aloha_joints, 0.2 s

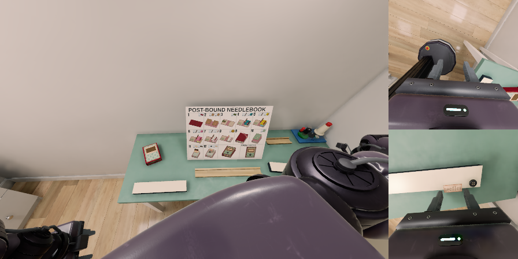R joints 75 122 -125 75 -44 19 -98, 2 -705 840, 0 0 -100, -56 -83 0, 52. L joints 101 85 -124 143 -75 -17 44, 252 281 920, 0 0 -100, 98 -19 0, 50. Torso joints 779. Base. Head -29 52. Camera 118 -38 1483, 54 -30 -79, -48 -88 0
[1.764, 1.480, -2.158, 2.490, -1.311, -0.298, 0.774, 0.45, 1.312, 2.134, -2.186, 1.303, -0.776, 0.334, -1.717, 0.47, 0.779, 0.000, 0.000, 0.000, -0.498, 0.901]

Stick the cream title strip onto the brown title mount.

[1.761, 1.478, -2.160, 2.488, -1.307, -0.301, 0.773, 0.45, 1.332, 2.121, -2.221, 1.287, -0.756, 0.335, -1.713, 0.47, 0.779, 0.000, 0.000, 0.000, -0.496, 0.901]
